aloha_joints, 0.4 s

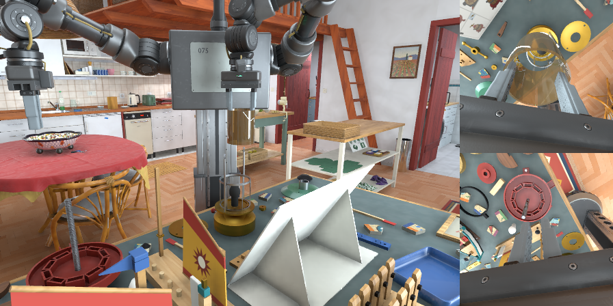R joints 129 54 -131 102 -78 20 28, 478 -447 402, 0 0 -100, -97 -23 -1, 15. L joints 119 3 -96 132 -67 19 17, 319 45 400, 0 0 -100, -40 -91 0, 57. Torso joints 907. Base. Camera 1167 -105 490, -96 13 -24, 14 99 0
[2.085, 0.059, -1.683, 2.296, -1.162, 0.339, 0.288, 0.52, 2.259, 0.948, -2.287, 1.773, -1.362, 0.354, 0.486, 0.14, 0.907, 0.000, 0.000, 0.000]

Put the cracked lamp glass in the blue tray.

[2.150, 0.215, -1.792, 2.055, -1.222, 0.465, 0.181, 0.55, 2.259, 0.951, -2.288, 1.775, -1.361, 0.352, 0.485, 0.14, 0.907, 0.000, 0.000, 0.000]
